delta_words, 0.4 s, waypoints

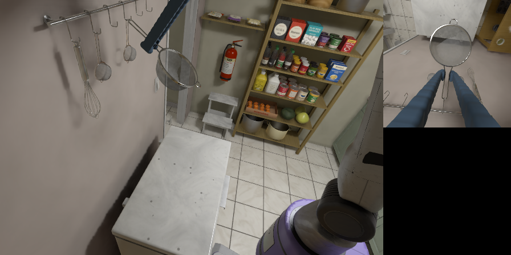R -118 270 757, -53 84 14, -26 -1 -96, 21. Camera 1112, 8 66 75, 99 -12 0

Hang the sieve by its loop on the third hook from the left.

R left 39 down 1 away 11 tipaway 1 tipleft 3 close 21
